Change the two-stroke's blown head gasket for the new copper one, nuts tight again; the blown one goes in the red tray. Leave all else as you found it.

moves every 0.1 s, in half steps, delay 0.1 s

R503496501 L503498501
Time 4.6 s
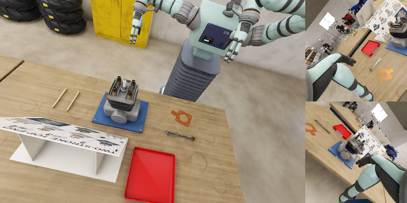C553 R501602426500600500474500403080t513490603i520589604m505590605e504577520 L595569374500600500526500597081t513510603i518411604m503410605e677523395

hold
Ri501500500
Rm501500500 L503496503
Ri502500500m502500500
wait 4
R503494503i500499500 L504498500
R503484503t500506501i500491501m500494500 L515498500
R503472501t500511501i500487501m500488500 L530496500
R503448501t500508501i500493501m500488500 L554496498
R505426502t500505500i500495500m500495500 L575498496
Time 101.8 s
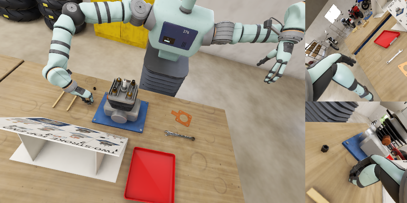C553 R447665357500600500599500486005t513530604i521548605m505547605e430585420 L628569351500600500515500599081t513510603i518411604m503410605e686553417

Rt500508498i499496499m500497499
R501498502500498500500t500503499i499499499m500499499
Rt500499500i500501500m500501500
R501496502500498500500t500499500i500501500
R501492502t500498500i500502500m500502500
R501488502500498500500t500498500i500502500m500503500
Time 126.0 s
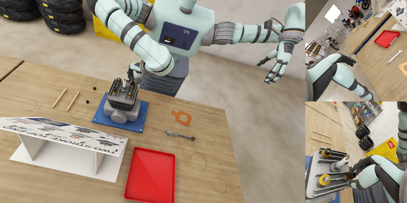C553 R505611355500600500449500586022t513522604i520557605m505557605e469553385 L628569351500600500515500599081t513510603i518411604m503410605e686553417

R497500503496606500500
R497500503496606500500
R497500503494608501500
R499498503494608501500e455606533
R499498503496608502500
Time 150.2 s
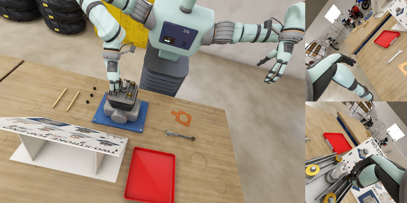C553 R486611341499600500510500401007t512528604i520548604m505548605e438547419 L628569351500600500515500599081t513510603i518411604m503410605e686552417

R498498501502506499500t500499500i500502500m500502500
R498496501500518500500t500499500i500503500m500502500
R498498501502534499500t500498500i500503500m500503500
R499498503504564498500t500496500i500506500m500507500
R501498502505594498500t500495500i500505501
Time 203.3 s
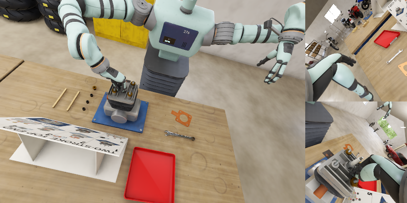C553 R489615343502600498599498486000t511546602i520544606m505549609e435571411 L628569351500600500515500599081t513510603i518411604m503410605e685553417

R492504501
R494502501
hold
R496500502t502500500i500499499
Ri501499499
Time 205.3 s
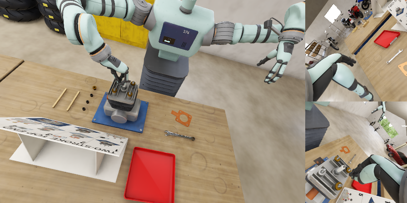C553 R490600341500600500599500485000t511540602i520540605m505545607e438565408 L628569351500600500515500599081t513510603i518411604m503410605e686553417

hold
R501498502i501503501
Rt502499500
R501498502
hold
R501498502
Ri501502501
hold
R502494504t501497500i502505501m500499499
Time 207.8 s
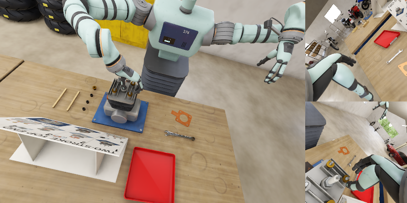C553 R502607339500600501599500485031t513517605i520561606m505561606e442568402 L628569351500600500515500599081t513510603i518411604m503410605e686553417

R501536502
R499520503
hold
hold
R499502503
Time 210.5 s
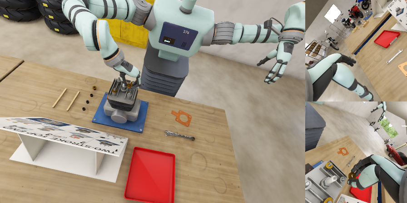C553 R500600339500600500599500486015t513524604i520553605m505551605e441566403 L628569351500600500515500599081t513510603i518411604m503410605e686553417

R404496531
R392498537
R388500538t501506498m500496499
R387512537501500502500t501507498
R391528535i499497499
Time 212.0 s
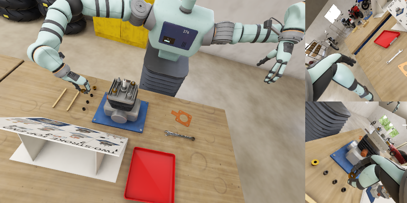C553 R447643355500600501599500485014t513525604i520553606m505551605e428577425 L628569351500600500515500599081t513510603i518411604m503410605e686553417

R502568504
R501544502
R501520502
R501506502t501504499m500497498
hold
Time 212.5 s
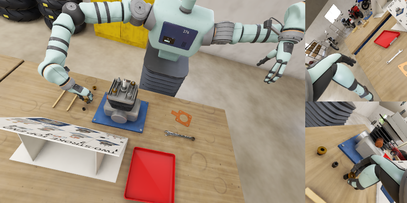C553 R447660355500600501599500485014t513525604i520553606m505551606e429586422 L628569351500600500515500599081t513510603i518411604m503410605e686553417

hold
hold
hold
hold
R503494501
hold
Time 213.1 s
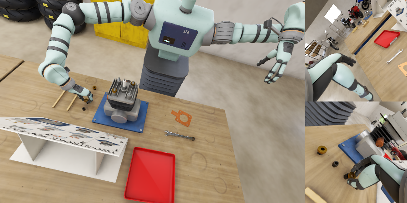C553 R447660355500600500599500485015t514524604i520553606m506551605e429586422 L628569351500600500515500599081t513510603i518411604m503410605e686553417

hold
hold
R502504505
R504510509
R503512507
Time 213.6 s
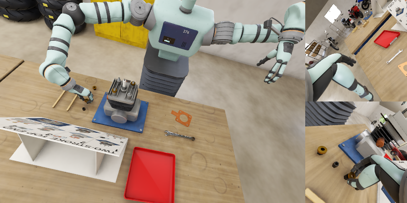C553 R447661356500600500599500485015t514524604i520553606m506551605e429586422 L628569351500600500515500599081t513510603i518411604m503410605e686553417

R502510504
R501504502
R501500502
hold
hold
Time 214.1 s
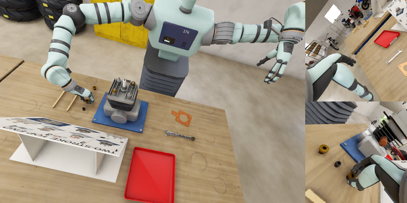C553 R447663356500600500599500485015t514524604i520553606m506550605e429587422 L628569351500600500515500599081t513510603i518411604m503410605e686553417

Rt500504499i500498499m500499500
R501498502500498500500t500501500i500499500
Rt500499500i500501500m500501500
R501496502498498501500t500499500i500502500m500501500
R501494502498496501500t500498500i500502500m500502500
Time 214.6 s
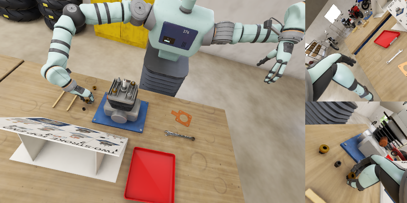C553 R447663356500600500599500487017t514522604i520554605m506551605e429587422 L628569351500600500515500599081t513510603i518411604m503410605e686553417

R501490502t500498500i500503500m500503500
R501480502t500495500i500507500m500508500
R501466502i500507500m500508500
R501440502m500507500
R501414502t499498500
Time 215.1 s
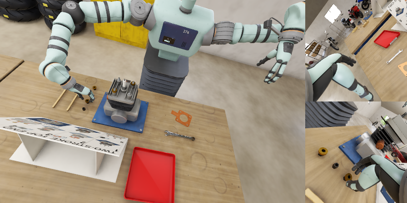C553 R447657356499600500599500488029t513518604i520561606m506559605e429585422 L628569351500600500515500599081t513510603i518411604m503410605e686553417

R502394504
R502382504
R503376501
R509376500501502497500
R524380500
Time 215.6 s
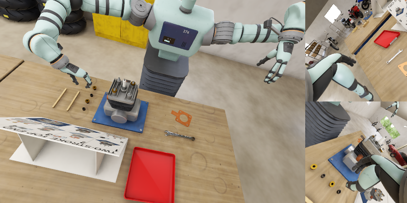C553 R448626356499600499599501487032t513517604i520562606m506562605e428572428 L628569351500600500515500599081t513510603i518411604m503410605e686553417

R541386499
R567402499
R590424500e510474483
R606450497
R617472497500502500500
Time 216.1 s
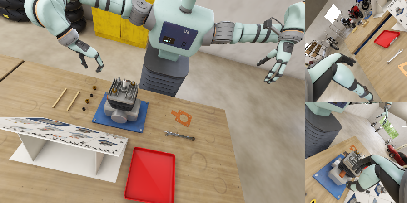C553 R465600356499600500599501487032t513517604i520562606m506562605e429563428 L628569351500600500515500599081t513510603i518411604m503410605e686553417

R623488496
R621496497
R612500497
R596506499
R565526500
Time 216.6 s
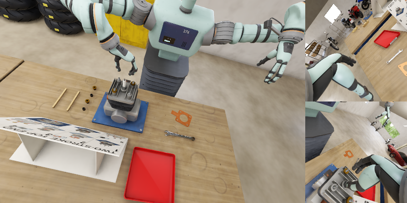C553 R499599355499600500599501486032t513517604i520562606m506562605e434563414 L628569351500600500515500599081t513510603i518411604m503410605e686553417

R538548501498502496500
R514556502
R503554501499500498500
R501542502
R499526503
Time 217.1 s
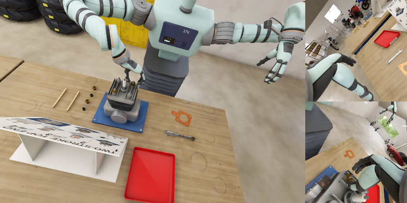C553 R504613355500600500599500485032t513517604i520562606m506562605e435569412 L628569351500600500515500599081t513510603i518411604m503410605e686553418

R499512503
hold
Rm500500501
hold
Rt500504500i500497500m500499501
Rt500505500i500495500m500496501
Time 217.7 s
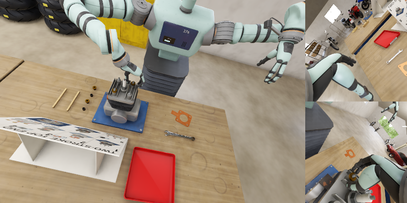C553 R505614355500600499599500485031t513517604i520561605m505561605e435570412 L628569351500600500515500599081t513510603i518411604m503410605e686553417

R498502501t500505500i500494500
Rt500504500i500499500m500495500
Rt500504500m500495500
Rt500499500m500495500
Rt500499500m500495500
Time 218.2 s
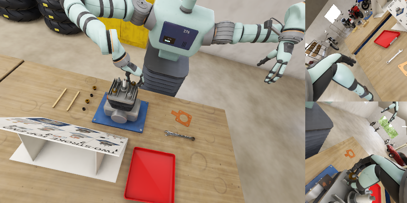C553 R505614355500600500599499485023t513522605i521560606m506555605e435570412 L628569351500600500515500599081t513510603i518411604m503410605e686553417

R498502501501500502500t500500499i499498500m500499500
Rt500505499i499496499m500498499
R496500502t501508499i499495499m500497499
R496496502
R496488502
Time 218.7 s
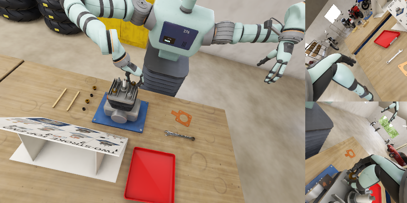C553 R505614355500600500599500486022t513523604i520560606m506555606e435570411 L628569351500600500515500599081t513510603i518411604m503410605e686553417

R497482503
R500476504t500506499i500496500m500497499
R502472504t500503499i500498500
R501470502i500499500
R499466503
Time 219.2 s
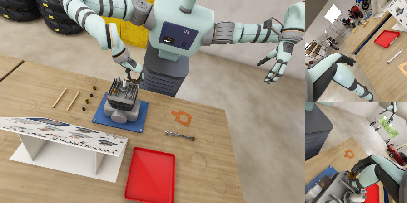C553 R504609355500600500599500485016t513525604i520555605m506553605e435568412 L628569351500600500515500599081t513510603i518411604m503410605e686553418

R496456502t500504499i500499500
R491448504e501474506
R469462509
R444480516
R416492522
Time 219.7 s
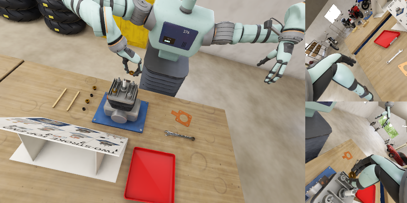C553 R499599356500600500599500485016t513525604i520555605m506553605e434563414 L628569351500600500515500599081t513510603i518411604m503410605e686553417

R396496526
R386500528t500505499i500498499m499497499
R384506529t500506499i500497499
R388520528m500496499
R396536526
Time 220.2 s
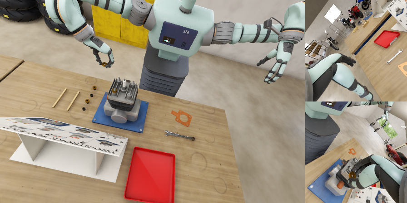C553 R470600362501600499599499485015t513526604i520555605m505553605e428561432 L628569351500600500515500599081t513510603i518411604m503410605e686553417

R412556523
R431572517t500506498
R453586512
R471594508
R485596506
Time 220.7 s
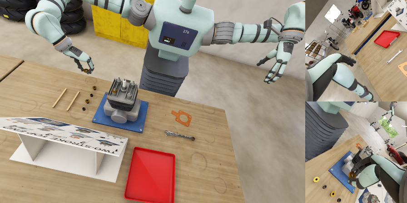C553 R450620367500600500599500486015t513526604i520555605m506552605e426564439 L628569351500600500515500599081t513510603i518411604m503410605e686553417

R495596504
R501598502e499534478
R501596502e500532476
R501590502
R501580502
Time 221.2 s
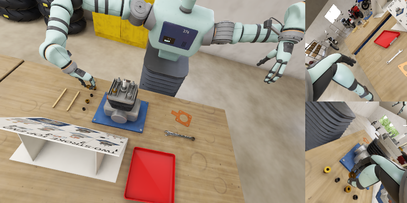C553 R448650367500600500599500486015t513526604i520555605m506552605e426575433 L628569351500600500515500599081t513510603i518411604m503410605e686553417

R501554502
R502530504
R502514504t500505499
Rt500504499i499498500m499497499
hold
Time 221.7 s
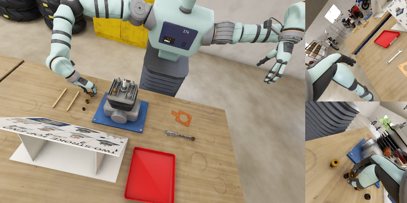C553 R449660367500600500599500485015t513526604i520555605m506552605e426580431 L628569351500600500515500599081t513510603i518411604m503410605e686553417

hold
R502502505
R504510509
R504512509
R502510505
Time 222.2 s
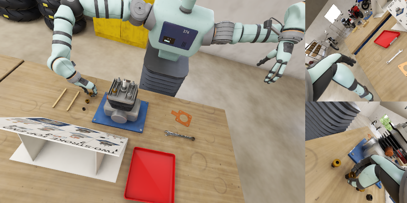C553 R449661368500600500599500485015t513526604i520555605m505552605e426580431 L628569351500600500515500599081t513510603i518411604m503410605e686553417

hold
hold
hold
Rt500502500i500499500m500499500
R501498502500498500500t500501500i500499500m500499500
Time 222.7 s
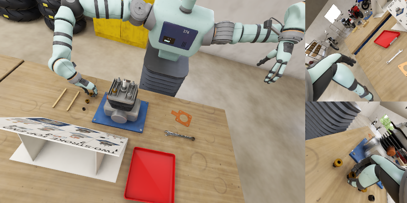C553 R449663368500600500599500485015t513525604i520555605m505552605e426581431 L628569351500600500515500599081t513510603i518411604m503410605e686553417

Rt500499500i500501500m500501500
R501496502500498500500t500499500i500502500m500502500
R501494502500498500500t500498500i500503500m500503500
R501488502500498500500t500497500i500504500m500503500
R501478502500498500500t500494500i500505500m500508500
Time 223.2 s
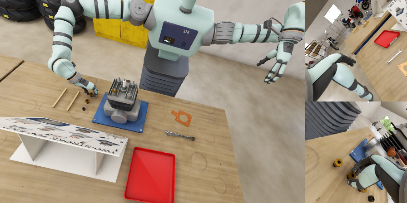C553 R449662368500600500599500487020t513523605i520557606m505555606e426581431 L628569351500600500515500599081t513510603i518411604m503410605e686553417

R501466502
R501438502t500496500
R503410501
R503390501
R501378502
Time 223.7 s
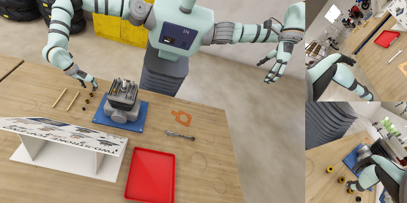C553 R449646368500600500599500488031t513518605i520561606m505562606e426574434 L628569351500600500515500599081t513510603i518411604m503410605e686553417

R503372501502502499500
R505372498
R517376488
R532384477
R557404460
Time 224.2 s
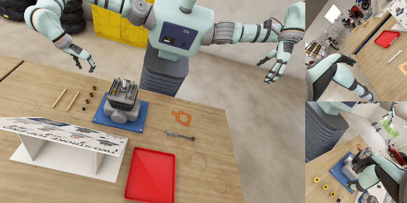C553 R453608366499600500599501487032t513517605i520562606m505562606e427563438 L628569351500600500515500599081t513510603i518411604m503410605e686553417

R578428444499502498500
R591458434e519504419
R598482429e527506412
R594494430500502500500e532508414
R583504441
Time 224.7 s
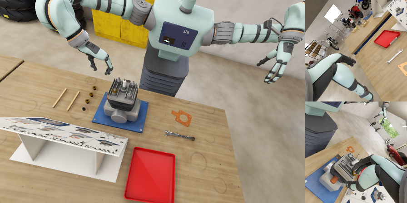C553 R477598347500600501599501486032t513517605i520562606m505562606e433563417 L628569351500600500515500599081t513510603i518411604m503410605e686553417

R559524461
R534542478
R514554492
R502556499497500499500
R498544501
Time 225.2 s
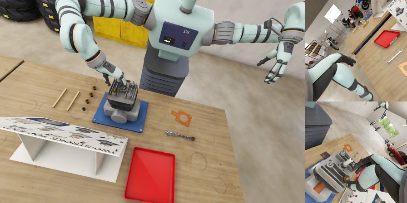C553 R486610341500600501599500486032t513517605i520562606m505562606e436569409 L628569351500600500515500599081t513510603i518411604m503410605e686553417

R501530502
R502514504
hold
hold
hold
R498502501t500504500i500496500m500496500
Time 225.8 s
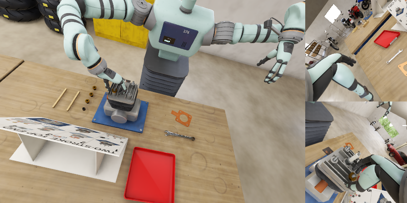C553 R486614341500600500599500486032t512517604i520562606m505562606e436571409 L628569351500600500515500599081t513510603i518411604m503410605e686553417

Rt500506500i500494500m500494500
Rt500506500i500494500
Rt500506500i500494500m500494500
Rt500506500i500494500m500494500
Rt500507499m500499499
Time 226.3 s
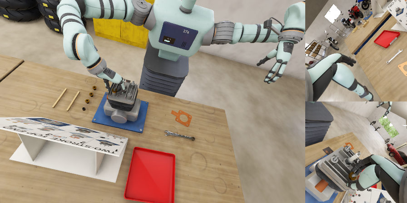C553 R486614341499600500599501486023t512519605i520554606m505556606e436571409 L628569351500600500515500599081t513510603i518411604m503410605e686553417

Rt500508499i500499499
hold
R496500502t501502499i500496499m500498499
R499496503t501506498i499494499m500496499
R499488503t501506498i499493499m500495499
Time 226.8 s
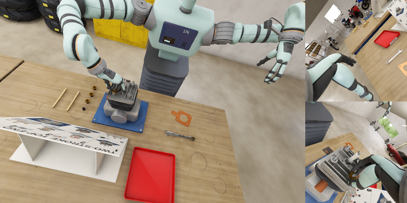C553 R486614341500600500599500486019t512524604i520554606m505556605e436571409 L628569351500600500515500599081t513510603i518411604m503410605e686553417

R499480503
R499474503
R499472503t501504500i499496499m501500500
R499472503
R501468502t501504499
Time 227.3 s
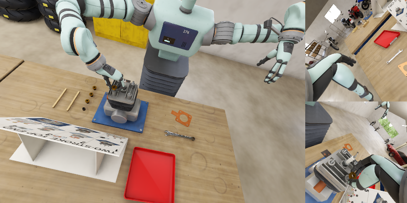C553 R486609341500600500599500486016t512524604i520552606m505553605e436569409 L628569351500600500515500599081t513510603i518411604m503410605e686553417

R497456503t501504499i500496499
R488448503m499500500
R467460504
R443480505
R416492508
